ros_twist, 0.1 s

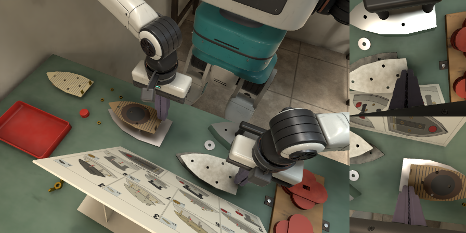R 407 -57 73, 1 1 -100, 13 -99 -1, 1. L 453 208 56, 0 0 -100, -13 99 0, 2. Base. Camera 666 118 580, -46 -24 -86, -52 85 4

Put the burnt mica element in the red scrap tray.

right_twist: {linear: {x: 0.093, y: -0.134, z: 0.033}, angular: {x: 0.00, y: 0.04, z: 0.16}}
right_gripper: {position: 0.000}
left_twist: {linear: {x: 0.000, y: 0.000, z: 0.000}, angular: {x: 0.00, y: 0.00, z: 0.00}}
left_gripper: {position: 0.000}
cmd_vel: {linear: {x: 0.000, y: 0.000}, angular: {z: 0.00}}
